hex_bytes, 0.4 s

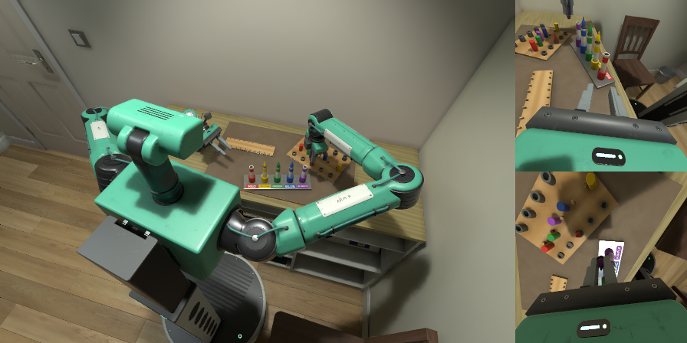R 219 891 735, 1 100 0, 25 0 -97, 11. L -150 909 794, 74 44 -51, -56 0 -83, 30. Base. Camera 1044, -1 80 60, 100 1 0

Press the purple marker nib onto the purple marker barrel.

68E8D67B0800800800FFF800800800800800800BAA800800800
